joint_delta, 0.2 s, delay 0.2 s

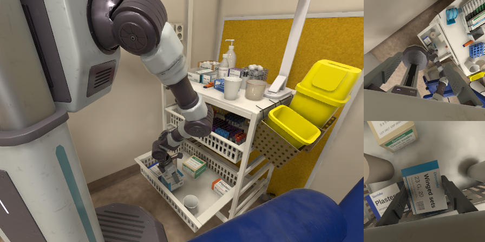R joints 27 27 -88 70 -23 -56 -32, 365 -221 343, 24 -24 -94, -72 -69 0, 74. L joints 154 -16 -146 63 -29 86 -172, 499 -54 1145, 0 0 -100, 0 -100 0, 104. Torso joints 571. Camera -340 -365 1064, 88 13 -46, 16 -99 2

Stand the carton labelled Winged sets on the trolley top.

R540632543772330421514499 L500501501502500499500500
